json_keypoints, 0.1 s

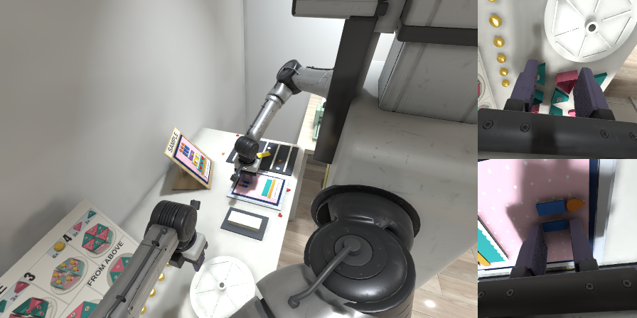R 380 -260 24, 0 0 -100, 100 7 0, 30. L 354 193 183, 0 0 -100, -100 -6 0, 44. Base. Camera 111 383 763, 32 -67 -67, -92 -40 -4
{"right": {"points": [379.7, -260.0, 143.7, 354.8, -261.6, 23.7, 404.6, -258.2, 23.7]}, "left": {"points": [353.7, 192.9, 303.3, 321.5, 190.9, 183.3, 385.8, 194.8, 183.2]}, "base": [0.0, 0.0, 0.000]}

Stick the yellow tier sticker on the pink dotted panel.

{"right": {"points": [378.0, -266.2, 162.2, 354.4, -269.2, 42.0, 404.1, -264.5, 42.5]}, "left": {"points": [353.9, 192.7, 303.5, 321.8, 190.7, 183.5, 386.1, 194.7, 183.5]}, "base": [-0.1, 0.0, 0.000]}
